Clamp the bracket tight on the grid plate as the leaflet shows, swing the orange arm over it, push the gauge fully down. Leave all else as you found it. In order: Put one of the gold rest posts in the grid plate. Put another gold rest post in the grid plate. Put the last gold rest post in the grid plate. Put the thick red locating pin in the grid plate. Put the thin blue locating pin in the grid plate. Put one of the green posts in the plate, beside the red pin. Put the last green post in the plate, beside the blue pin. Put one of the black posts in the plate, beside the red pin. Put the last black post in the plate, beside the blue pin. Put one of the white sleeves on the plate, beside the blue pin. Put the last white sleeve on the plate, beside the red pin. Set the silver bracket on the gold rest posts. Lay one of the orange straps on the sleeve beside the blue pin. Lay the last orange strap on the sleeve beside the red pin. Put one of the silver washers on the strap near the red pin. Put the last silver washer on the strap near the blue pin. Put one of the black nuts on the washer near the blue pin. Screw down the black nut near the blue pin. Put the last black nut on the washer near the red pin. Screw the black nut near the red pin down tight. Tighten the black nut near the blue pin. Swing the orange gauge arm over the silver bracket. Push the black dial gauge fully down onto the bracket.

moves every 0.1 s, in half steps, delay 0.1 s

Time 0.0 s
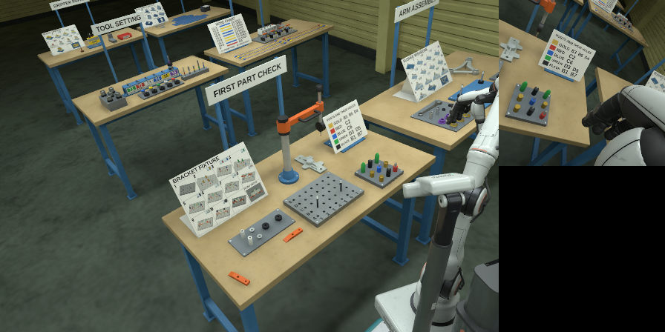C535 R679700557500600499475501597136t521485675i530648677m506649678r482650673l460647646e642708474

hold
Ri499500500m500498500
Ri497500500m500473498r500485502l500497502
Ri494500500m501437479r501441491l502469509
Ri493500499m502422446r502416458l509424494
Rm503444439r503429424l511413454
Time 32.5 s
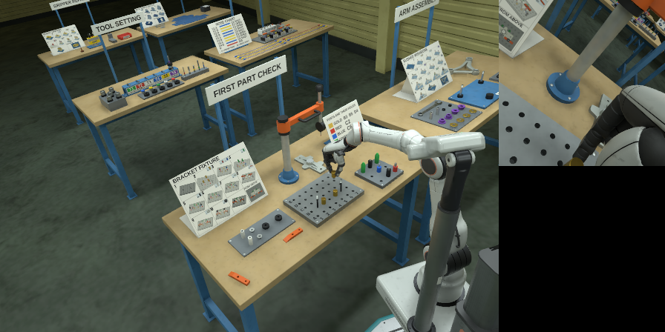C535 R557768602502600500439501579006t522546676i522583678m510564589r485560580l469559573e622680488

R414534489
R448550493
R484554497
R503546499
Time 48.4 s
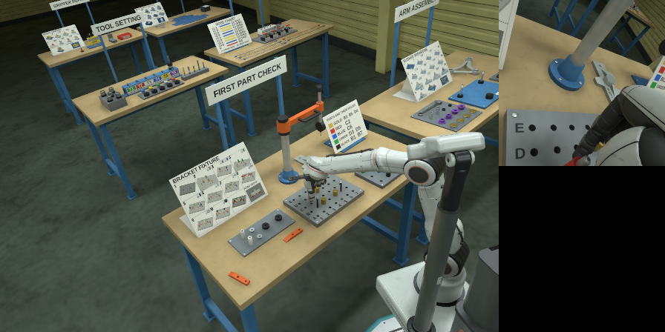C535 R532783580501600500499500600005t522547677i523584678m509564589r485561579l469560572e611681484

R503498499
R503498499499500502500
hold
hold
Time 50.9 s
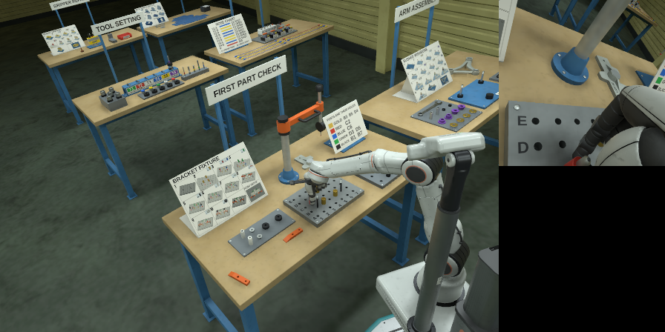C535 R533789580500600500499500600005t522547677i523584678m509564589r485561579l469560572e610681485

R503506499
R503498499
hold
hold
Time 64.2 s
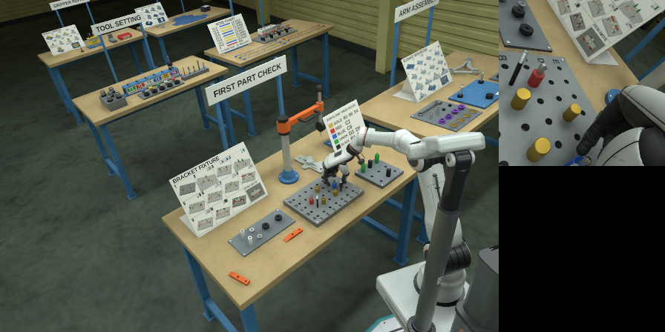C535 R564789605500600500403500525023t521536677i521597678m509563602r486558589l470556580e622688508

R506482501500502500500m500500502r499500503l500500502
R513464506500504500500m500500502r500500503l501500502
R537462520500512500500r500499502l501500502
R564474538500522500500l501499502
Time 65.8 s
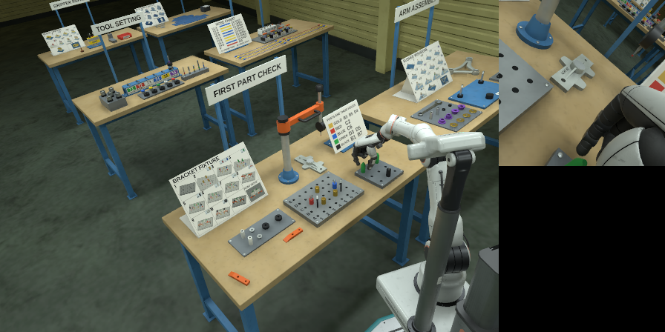C535 R605786631500600500429500570022t521536677i521597678m509562605r486557594l470555585e633690513

hold
hold
R500498500t500505500i500495500
R499498502
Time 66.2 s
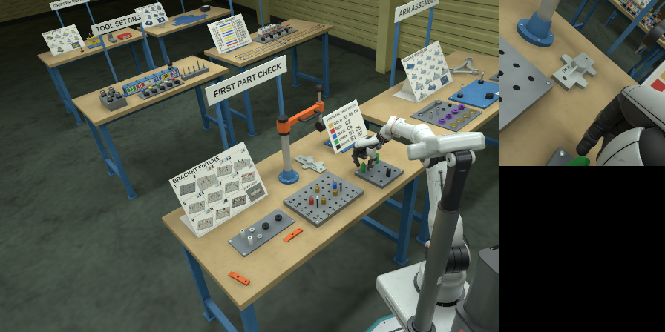C535 R605786631500600500429500570022t521536677i521597678m509562605r486557594l470555585e633690513

Rt500505500i500495500
R501498498503502499500t500505500i500495500
R501498498t500504500i500495500
R501498498500500500500t500504500i500494500
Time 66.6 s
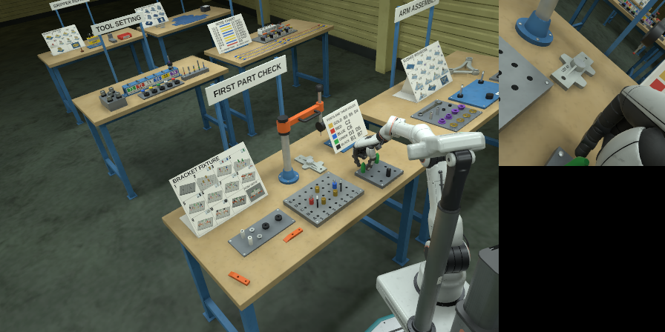C535 R605786631500600501429500571011t522543677i522590678m509562605r486557594l470555585e633690512

Rt500505500i501494500
Rt500505500i501494500
Rt500501500i500498500
Rt500506498i500492498m500500499r500500499l500500499
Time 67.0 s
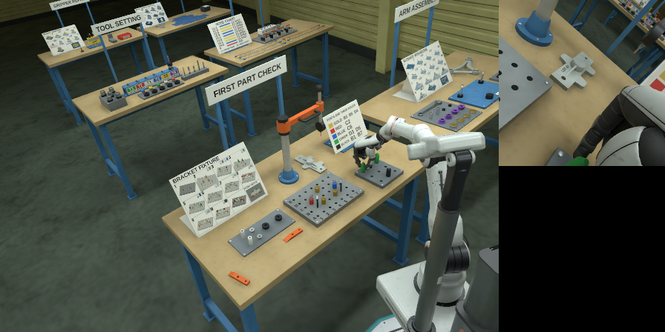C535 R605786631500600500429500570006t522546677i522586679m509562605r486557594l470555585e633690513

R501498498t501513496i502485495m500499495r500500496l501500496
R501492498t501519494i503481493
R499472497m500500495r500500496l501501496
R499446497t501520494i503481494m500500495r500500496l501501496
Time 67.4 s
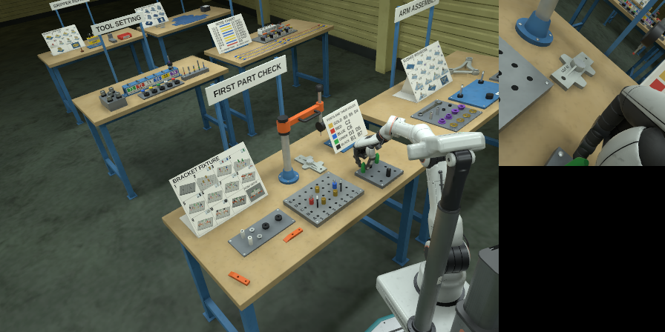C535 R605784631500600500429500570004t522547677i522584678m509562600r486557590l470556581e633689512

R490422493t502520494r500500496
R477412487m500500496r500501496l500501497
R451432472i503481493m500500496r500501496l500501497
R426462460
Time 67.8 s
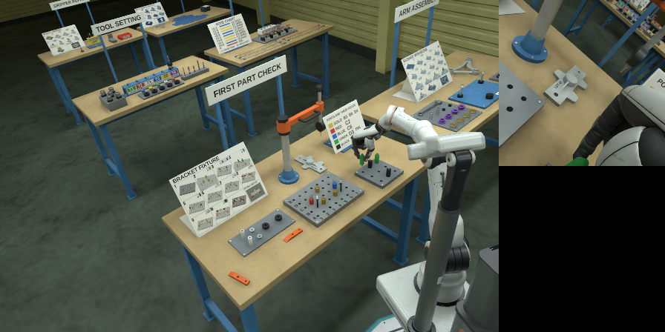C535 R602770629500600501429499571004t521547677i522584679m509562596r486557585l470557577e632687508

R410486452m500500496r500501496l500501497
R410494452m500500496l500501497
R411496450
R413496451m500501497r499502498l500501499
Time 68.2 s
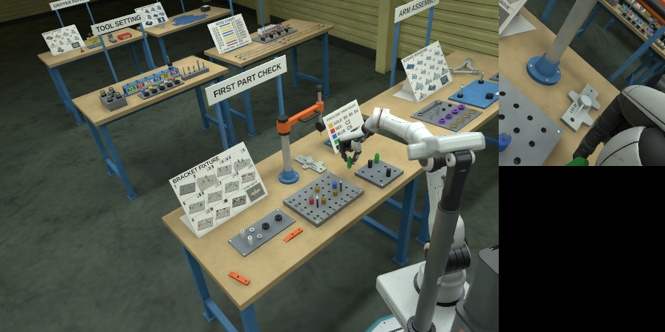C535 R583767620501600501429500571005t521547677i522584678m509562591r486558581l469558573e628683500

R410496452
R410498452
R412498453m500501500r500502499
R411496450
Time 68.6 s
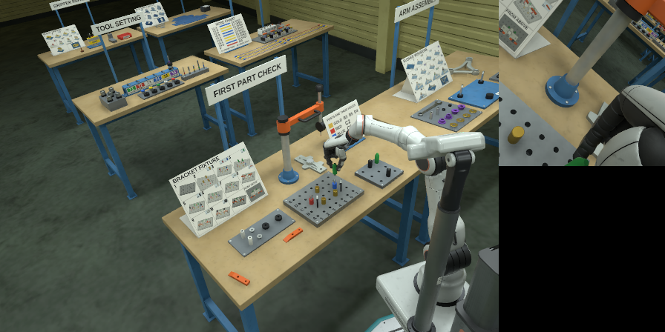C535 R563767609501600501429500570005t521547677i522584678m509563589r486559580l469559572e624681494

R411496450
R413498451
R414510454
R421522457
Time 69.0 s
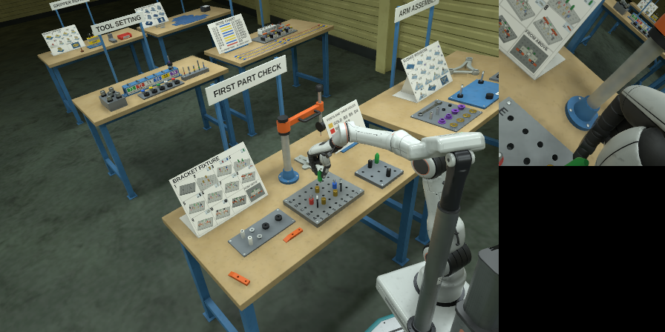C535 R541768598501600501429500570005t521547677i522584678m509564589r486561579l469559572e619681490

R451540472
R481548489
R499542497
R503526499
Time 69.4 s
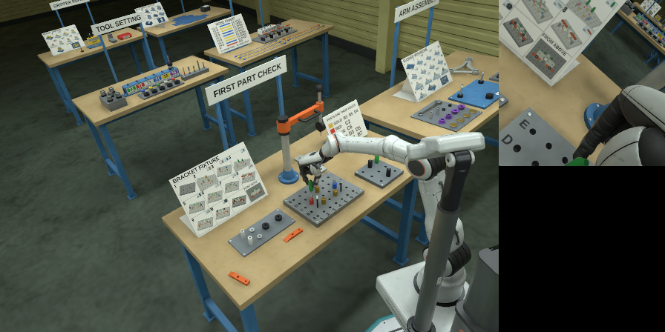C535 R534777594501600500429501570005t522547677i522584678m509564589r486561579l469559572e615682492

R504512497
R504502497
hold
hold
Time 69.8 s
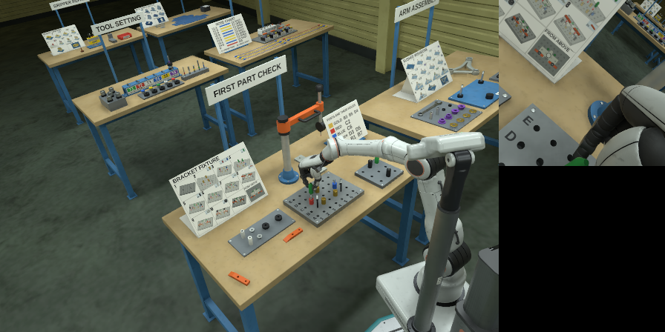C535 R534779594501600501429500570005t522547677i522584678m509564589r486561579l469559572e615682492

hold
hold
hold
R504496500
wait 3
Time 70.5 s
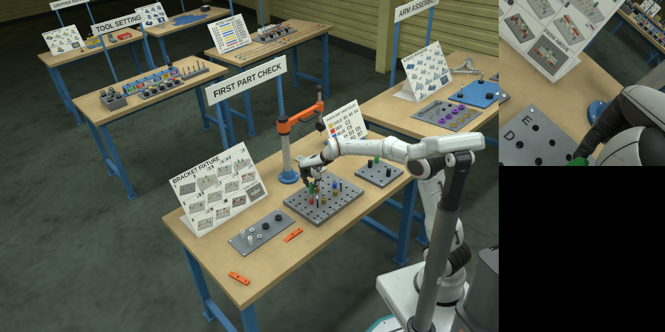C535 R534779594501600501429500570005t522547677i522584678m509564589r486561579l469559572e615682492

R501498498
R501502498
R503504499
R503504499
R503502499
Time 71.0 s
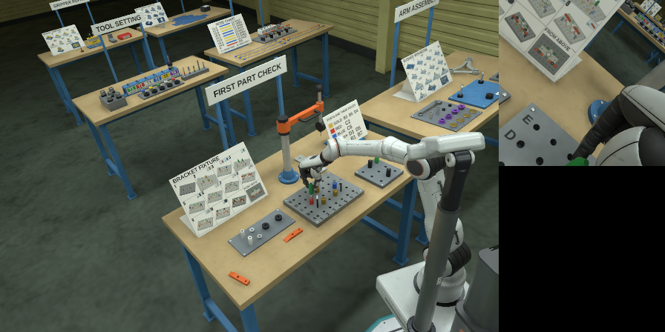C535 R534781595501600500429500570005t522547677i522584678m509564589r486561579l469559572e615682493

R501504498
R503506499
R503508499
R503508499
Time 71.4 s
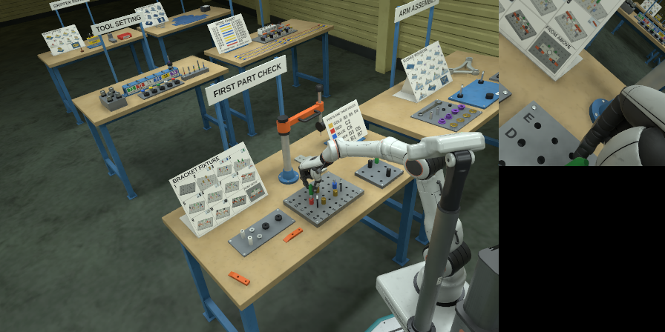C535 R534782595501600501429500570005t522547677i522584678m509564589r486561579l469559572e615683493

R501508498
R503508499
R503506499
R503506499
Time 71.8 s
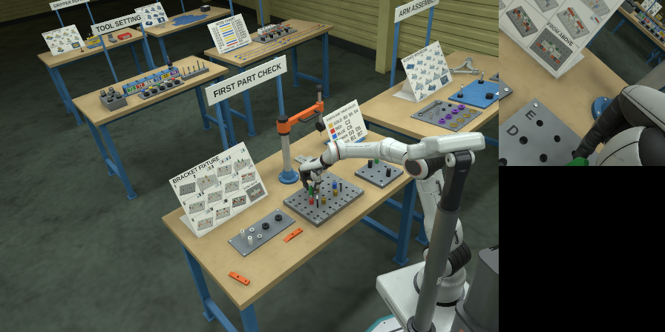C535 R534785595501600500429500570005t522547677i522584678m509564589r486561579l469559572e614683494

R501506498
R501508498
R503496499
hold
